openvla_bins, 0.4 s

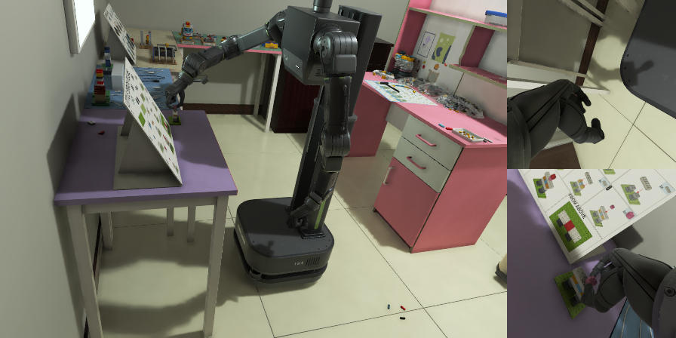R -321 -244 1386, -17 86 48, -71 23 -67, 5, tips 15 26 90, 15 50 91, 6 38 53, -9 35 47, -18 35 43. L 184 258 1444, -3 99 12, 100 2 7, 16, tips 14 -20 91, 14 -60 92, 6 -37 62, -8 -34 55, -18 -33 50. Base. Camera 1361, 13 -85 -51

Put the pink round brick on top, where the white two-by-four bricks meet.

130 130 129 130 117 123 0 128 128 128 128 128 128 128 128 128 128 128 128 128 128 128 128 128 128 128 128 128 51 128 128 128 128 128 128 128 128 128 128 128 128 128 128 128 128 128 128
